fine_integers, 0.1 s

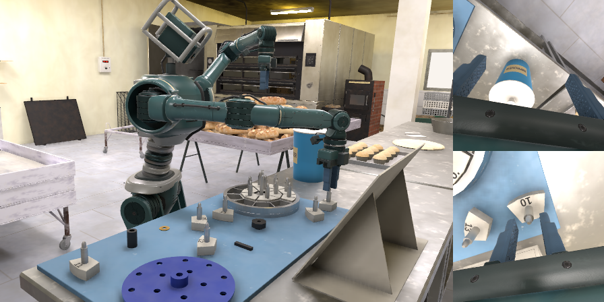R 626 -178 90, -1 0 -100, 55 83 0, 31. L 356 218 375, 0 0 -100, 0 100 0, 110. Base. Camera 540 -1359 436, -20 96 -21, 98 21 3
62601,-17771,8963,-9007,-29984,-14,3111,35566,21763,37472,-28,31408,-20,11000,0,0,0

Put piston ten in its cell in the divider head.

62623,-17814,6035,-9014,-29996,-25,2611,35568,21746,37477,-28,31409,-18,11000,1,1,0
